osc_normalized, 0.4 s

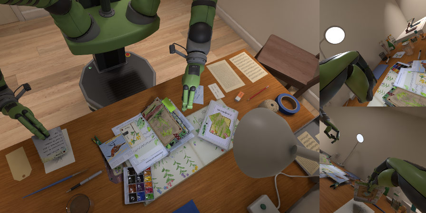R 555 -468 92, 77 27 -59, 56 19 81, 0, tips 15 36 147, 22 48 143, 6 50 143. L 731 -14 196, 41 -26 -87, -67 56 -48, 0, tips 22 -48 92, 15 -41 143, 7 -34 81. Camera 918 -281 734, -37 32 -87, 50 86 10

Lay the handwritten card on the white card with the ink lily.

[-0.061, -0.019, -0.135, 0.000, 0.000, 0.000, 1.00, 0.000, 0.000, 0.000, 0.000, 0.000, 0.000, 0.000, 0.000, 0.000, 0.000, 0.000, 0.000, 0.000, 0.000, 0.000, 1.00, 0.000, 0.000, 0.000, 0.000, 0.000, 0.000, 0.000, 0.000, 0.000]
